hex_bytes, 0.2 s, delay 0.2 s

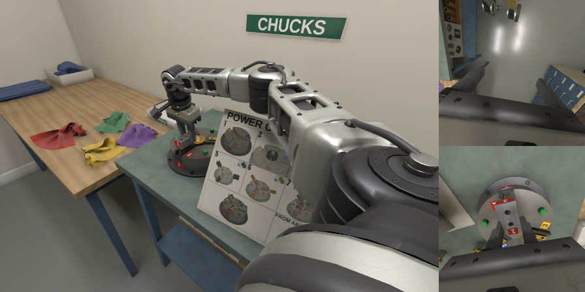R -109 381 590, 7 99 10, -80 -1 61, 34. L -366 52 -45, 0 100 0, -61 0 -80, 110. Base. Head -53 36. Camera 1359, 0 58 81, 100 0 0

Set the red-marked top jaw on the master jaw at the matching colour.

805804829800800800C92800800800800800800000800800800800800
